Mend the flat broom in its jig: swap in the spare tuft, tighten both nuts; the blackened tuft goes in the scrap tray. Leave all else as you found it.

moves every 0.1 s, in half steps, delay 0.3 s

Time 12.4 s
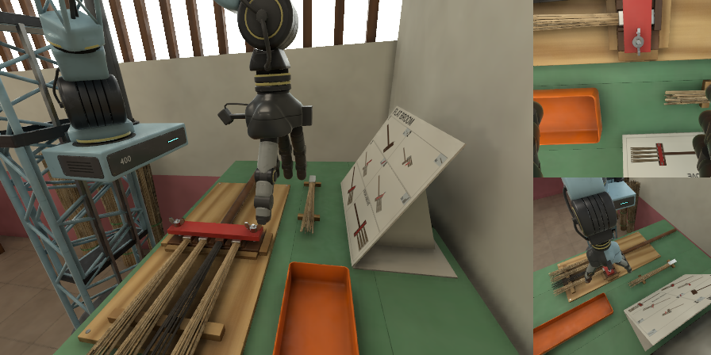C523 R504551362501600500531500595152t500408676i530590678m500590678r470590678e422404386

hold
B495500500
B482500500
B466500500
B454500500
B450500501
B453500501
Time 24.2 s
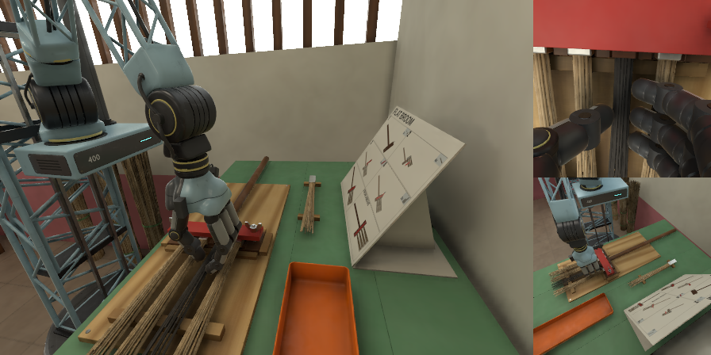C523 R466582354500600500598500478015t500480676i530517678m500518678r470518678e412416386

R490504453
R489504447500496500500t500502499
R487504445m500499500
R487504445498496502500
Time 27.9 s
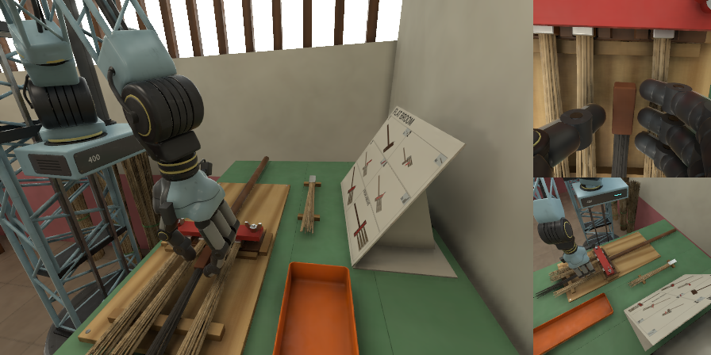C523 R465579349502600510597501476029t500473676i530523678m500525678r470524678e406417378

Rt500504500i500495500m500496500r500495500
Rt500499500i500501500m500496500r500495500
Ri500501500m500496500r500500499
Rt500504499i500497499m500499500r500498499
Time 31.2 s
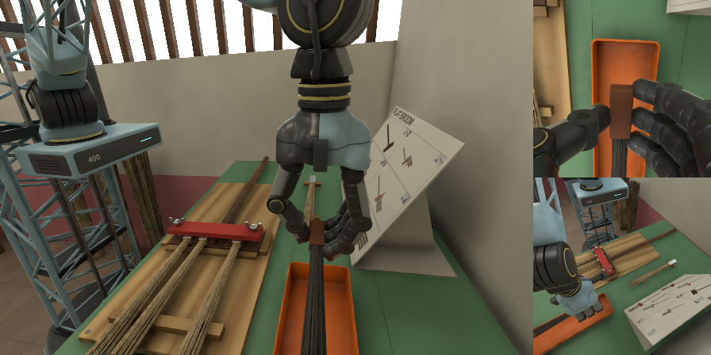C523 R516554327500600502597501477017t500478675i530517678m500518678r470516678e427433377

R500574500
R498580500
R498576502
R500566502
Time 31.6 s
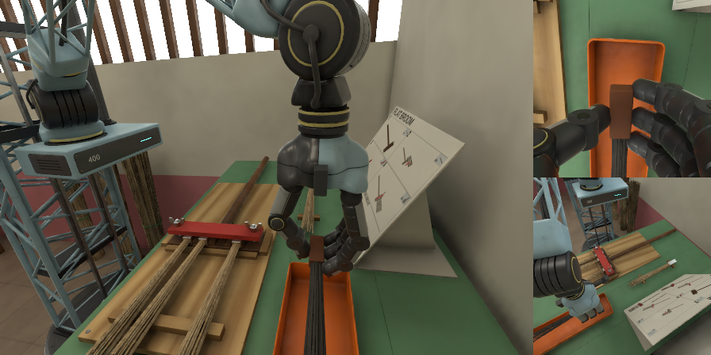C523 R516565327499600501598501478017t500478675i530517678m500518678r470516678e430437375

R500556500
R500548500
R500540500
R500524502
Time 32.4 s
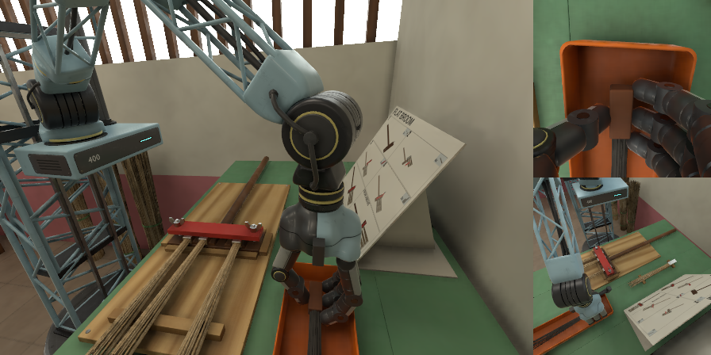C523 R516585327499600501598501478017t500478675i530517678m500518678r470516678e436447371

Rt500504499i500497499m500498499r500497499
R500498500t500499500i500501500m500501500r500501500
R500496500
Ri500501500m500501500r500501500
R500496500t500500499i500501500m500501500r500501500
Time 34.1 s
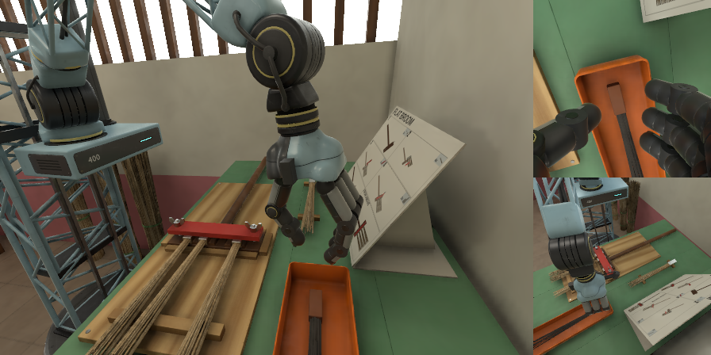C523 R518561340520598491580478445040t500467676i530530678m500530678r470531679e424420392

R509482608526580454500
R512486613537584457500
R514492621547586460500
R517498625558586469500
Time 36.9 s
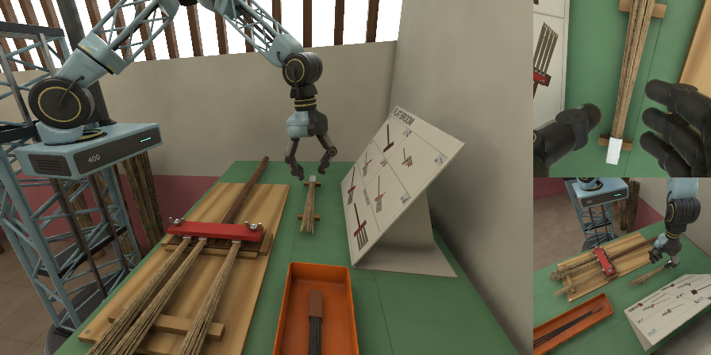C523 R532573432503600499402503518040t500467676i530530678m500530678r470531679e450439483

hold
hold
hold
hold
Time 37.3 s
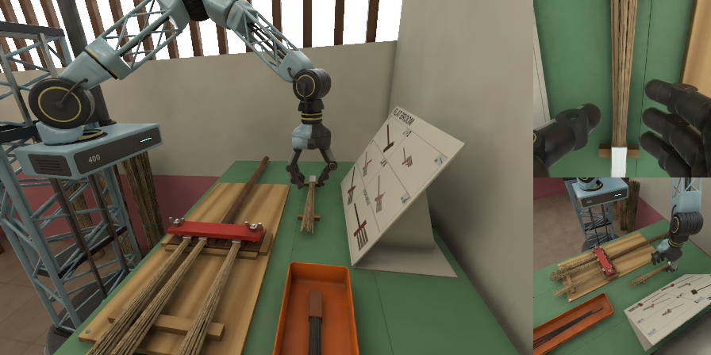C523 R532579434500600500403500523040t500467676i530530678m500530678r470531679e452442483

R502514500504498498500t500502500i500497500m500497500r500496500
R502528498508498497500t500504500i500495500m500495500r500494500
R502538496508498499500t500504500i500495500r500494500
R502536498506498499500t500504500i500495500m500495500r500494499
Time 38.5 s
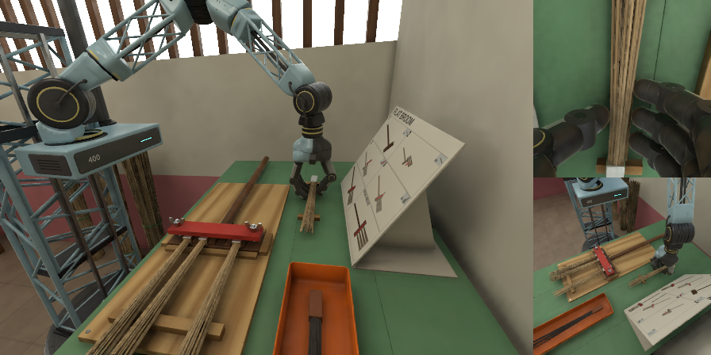C523 R533588434501600505402500521019t500476676i530518679m500518678r470517678e456446478

Rt500505498i500496498m500499499r500498499
Rt500512496i500493498m500498498r500497498
Rt500517495i500491498m500495498r500495498
Rt500516495i500491498m500494498r500494498
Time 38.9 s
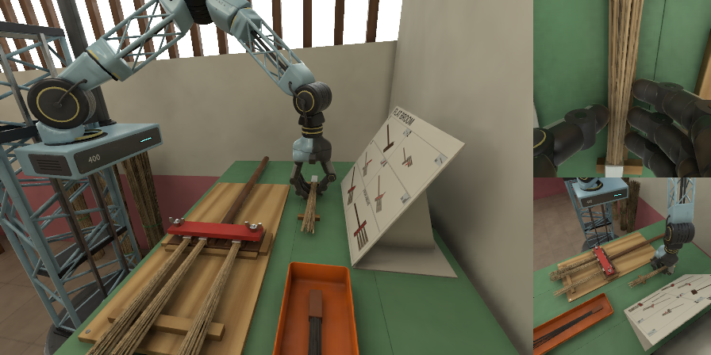C523 R533588434501600505402500521017t500475676i530517678m500515678r470513679e456446478

Rm500493498r500493497
Rt500514495m500493497
R500498500i500490497
R500480500500498500500
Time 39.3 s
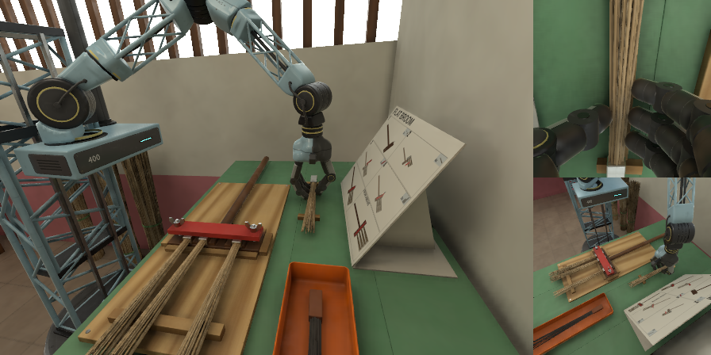C523 R533588434501600505402500522014t500478676i530517678m500516678r470515678e456446478

R500456500498498500500
R498422498496500498500
R494402495494500497500
R478398472489500487500
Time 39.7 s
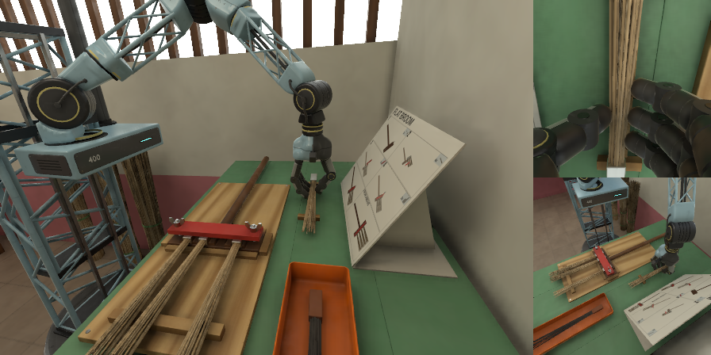C523 R533584434501600504402500521014t500478676i530516679m500515678r470514678e455443478

R457414447488500475500e422414505
R446444432487502467500e424424502
R444470430489502465500e438440497
R448488434489500467500e448446474
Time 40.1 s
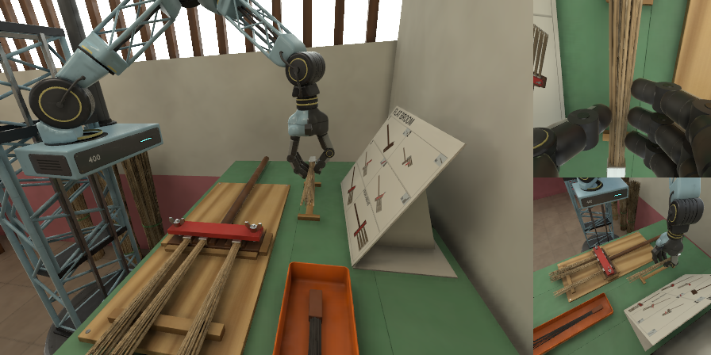C523 R529565428511599498403511520014t500478676i530516679m500515678r470514678e442429480

R455490444492500475500
R464492453493502483500
R471496462495502486500
R473496466495500486500e475468440
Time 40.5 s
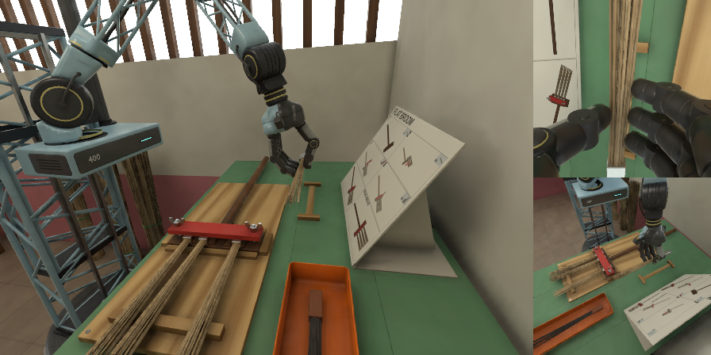C523 R519560415533594491408534519014t500478676i530516679m500515678r470514678e430416474

R471494462495500486500e475470444
R466494459495500488500e479478460
R464496455495500490500i500489496e489490483
R462496451497500490500e499502510
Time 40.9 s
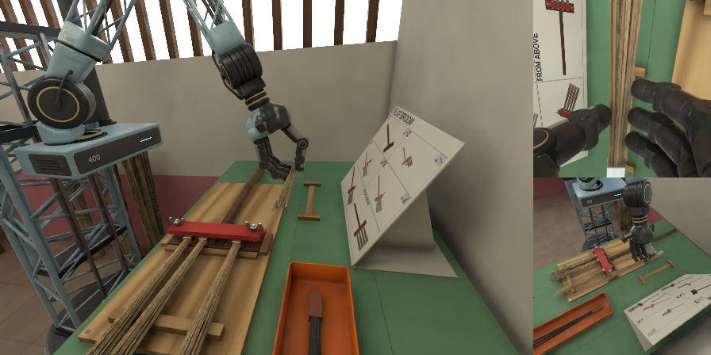C523 R513559407543590488412544518014t500478676i530516679m500515678r470514678e424409462

R464496451497500490500e508510523
R454496436495502492500e511510511
R441496415494502495500
R429498398496502500500
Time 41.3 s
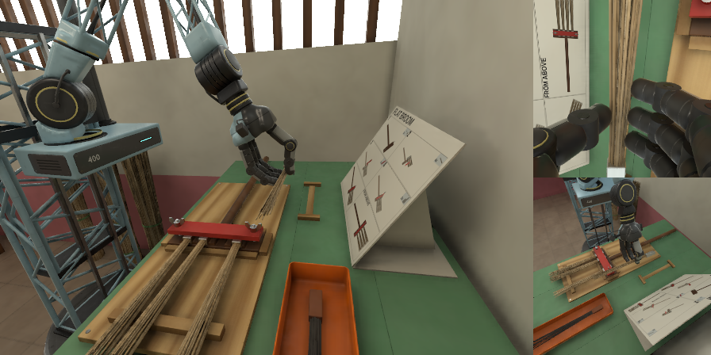C523 R505558397549586485416551517014t500478676i530516679m500515678r470514678e424408462

R425500396497502510500
R430502402498502518500e510502455
R438502411498504522500e531520491
R445504420498504526500e545534506
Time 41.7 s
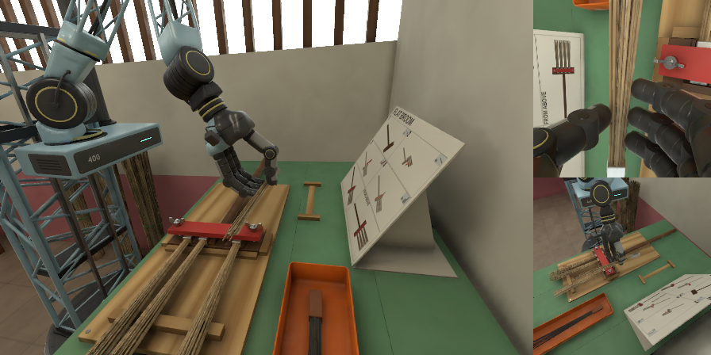C523 R491558378548586482415551517014t500478676i530516679m500515678r470514678e425408455

R449506424497504532500e553542512
R449506424497504534500e565554515
R452506426497506538500
R452508426497506540500e572566502
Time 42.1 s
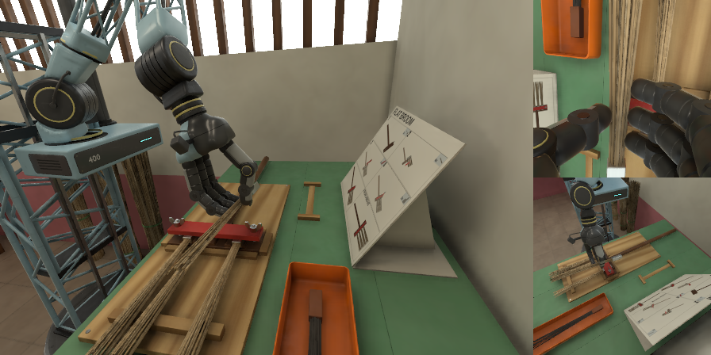C523 R478559361532593481408535518014t500478676i530516679m500515678r470514678e433414454

R450510426498506542500e556554477
R457526441497504536500e545544464
R473548466496502526500t500513495i500488495m500494498r500493498e548550474
R489558491497502516500e543548488
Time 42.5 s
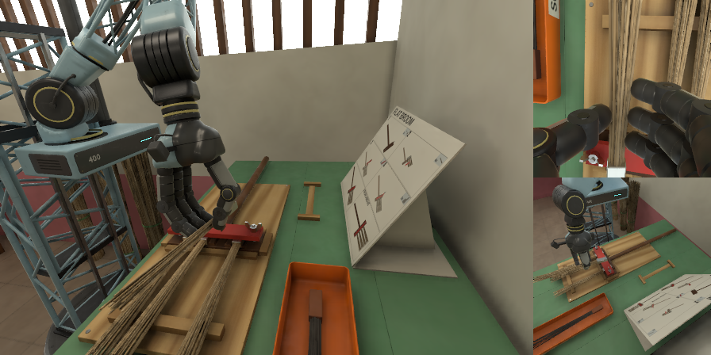C523 R467560345505598479403509522014t500478676i530516679m500515678r470514678e446425452

R499552506e530536497
R501532510e514518501
R501512506
hold
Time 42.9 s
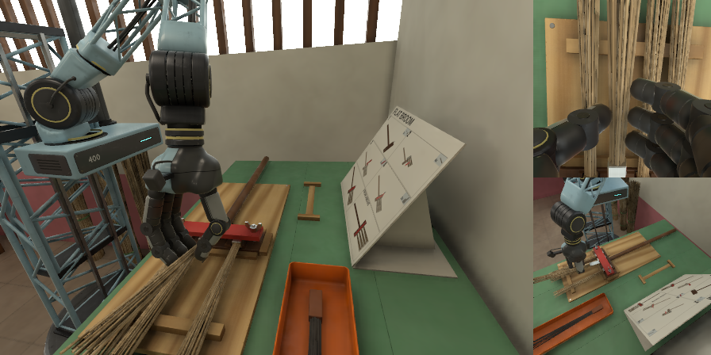C523 R463571341491597479403497523014t500478676i530516678m500515678r470515678e454434448

hold
R498510500
R496522500498500502500
R496526500
R500522502
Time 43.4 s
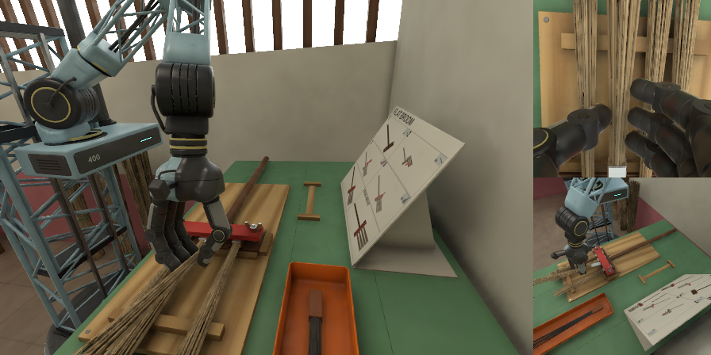C523 R463572342492597478403497523014t500478676i530516678m500515678r470515678e455435448

R500512500
hold
hold
hold
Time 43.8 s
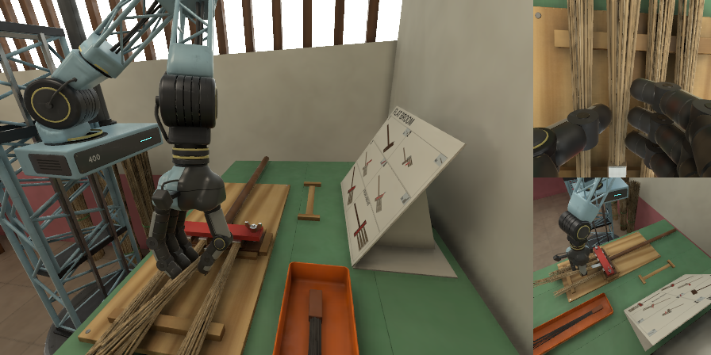C523 R463577342491597478403496523014t500478676i530516678m500515678r470515678e457438447

R501508506506500498500t500507498i500494498m500497499r500496499
R501514510514500497500t500501500i500499500m500499500r500499500
R501518506518500496500t500499500i500501500m500501500r500501500
R502516502518500496500
R502510502512500497500t500500499i500501500m500501500r500501500
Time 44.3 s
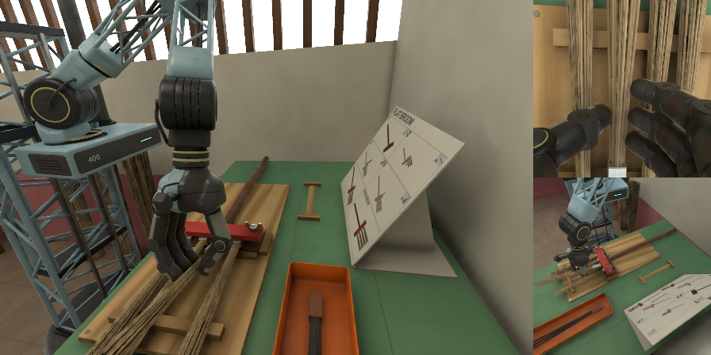C523 R463579343492598481403496523015t500477676i530516678m500516678r470515678e456437444

R500504500t500499500m500502500r500501500
R500500502t500497500i500503500m500503500r500503500
R500498502t500498500m500504500
R505496508501498494500
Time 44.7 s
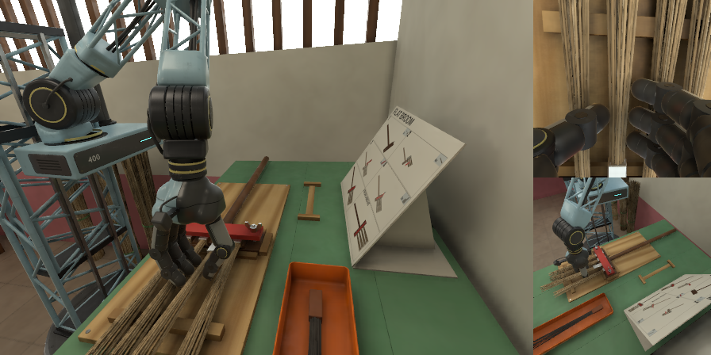C523 R463581344494599490403496523018t500476676i530517679m500517678r470516679e456436437

R509494515501496490500
R507494511t500498500
Rt500499500i500502499r500502499
Rt500501500m500501499r500503499
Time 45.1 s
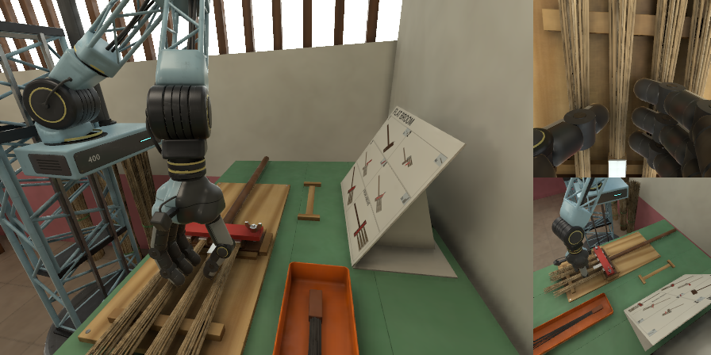C523 R464581345496600491402498522022t500475675i530520679m500521678r470519679e453433436

Rm500501500r500503500
Ri500498500m500498500r500498500
R500504504t500504500i500496500m500496500r500495500
R501506506502500500500m500495500
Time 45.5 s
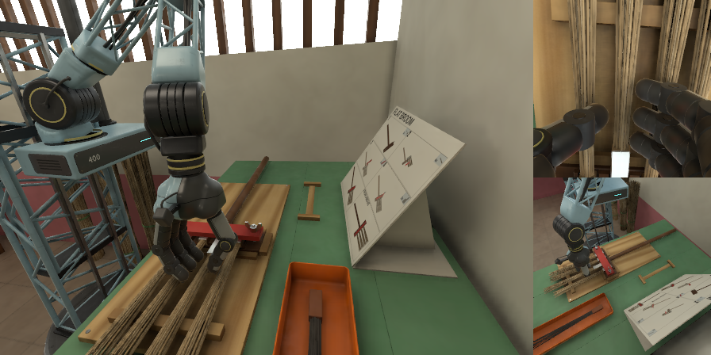C523 R464580346498600491402500521023t500475675i530522678m500521678r470521678e453433436

Rt500504500i500496500
R500502504t500504500r500500501
R503500514t500503499i500499499m500499499r500498499
R506500528
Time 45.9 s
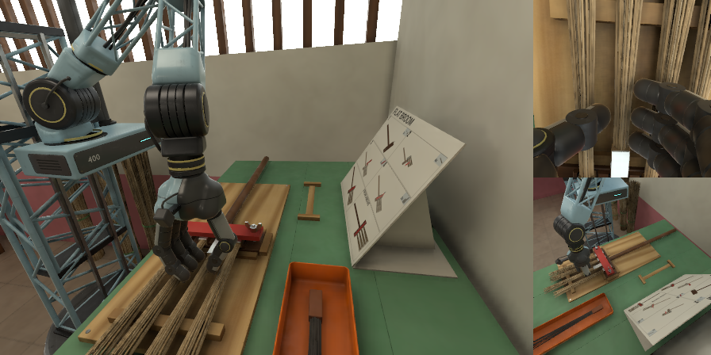C523 R465581347498600492402500521016t500478675i530518678m500518678r470517678e453433436

R507500536t500503499i500498500m500497500r500495499
R507500538m500498500
R507500536
R509500535502500500500t500502500m500499500
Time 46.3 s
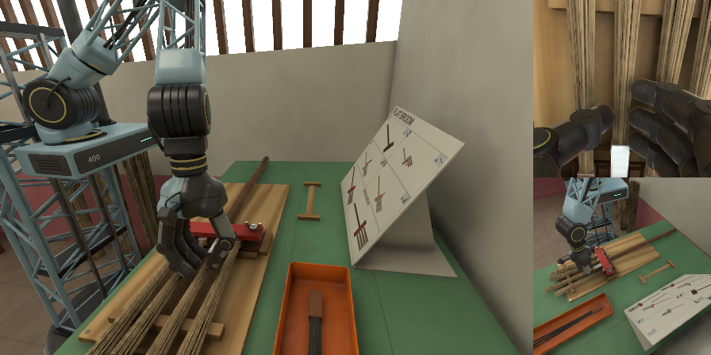C523 R465581351499600492402500521012t500481675i530516677m500516677r470517678e452432439

R509500531504500500500t500499502i500502501m500502501r500501500
R506502526506502499500r500501500
R503502516t500498501
hold
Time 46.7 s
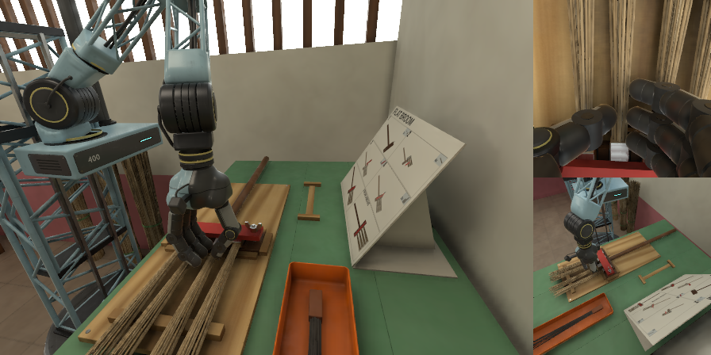C523 R467581358499600492402500521008t500483674i530515678m500514677r470516678e451430444

Rm500501500
Rr500499499
R500496500502500498500t500499500i500501500m500502500r500500499
R500480496t500495500i500505500m500505500r500504499
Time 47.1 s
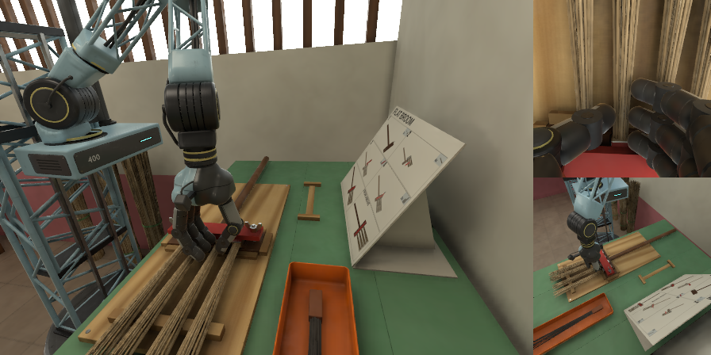C523 R468581361499600494402500521012t500481676i530517678m500516678r470518679e451430444

R499460494504496500500t500492500i500508500m500508500r500508499
R503440494508476499500r500507500e469468495
R508436495508452499500
R510456499506426499500r500501501
R517484509504406500500
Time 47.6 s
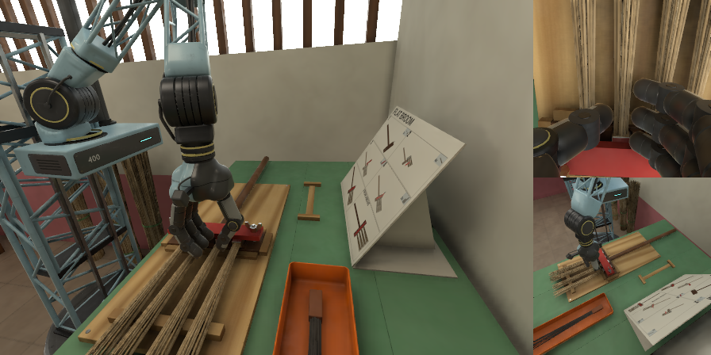C523 R468576360500600497402500519023t500476676i530522678m500522678r470523677e447426444

R519500510502394500500
R519502512500392500500
R519500512500392500500
R521500514500390500500
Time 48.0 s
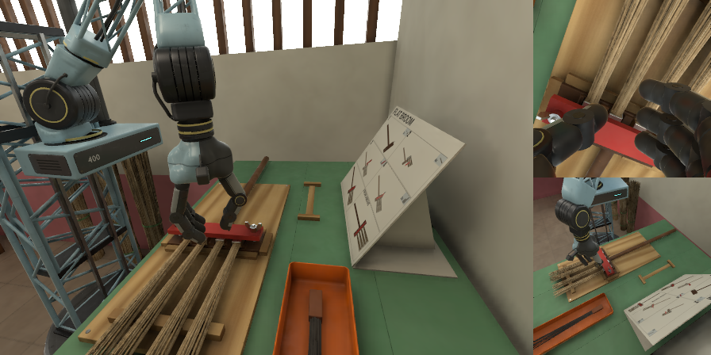C523 R471568361501600500407501462028t500473676i530525678m500525678r470525678e439418437

R521500512502390500500
R519500512502388500500e479488466
R521502512502388498500e481490467
R521502512502388498500e479490466
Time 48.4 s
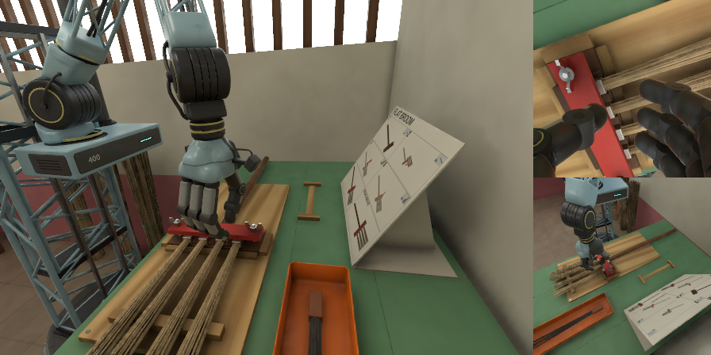C523 R475569363500600500462500407028t500473676i530525678m500525678r470525678e433415430

R519500512502388500500
R519500512500388500500
R521500514500390498500
R521500514502390498500
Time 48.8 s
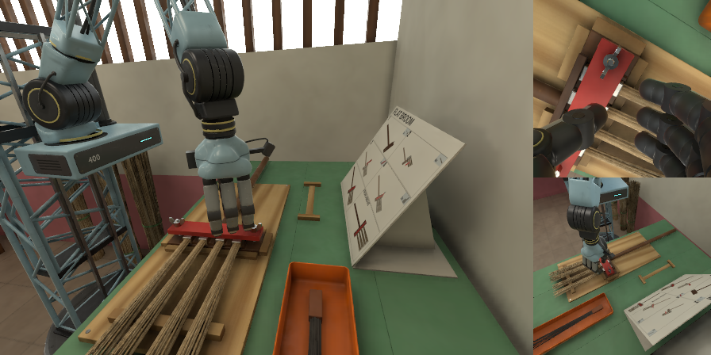C523 R479569366500600500541501409028t500473676i530525678m500525678r470525678e430413423

R519500512502388500500
R519502512502388500500
R519502512502388500500
R519502512502390500500
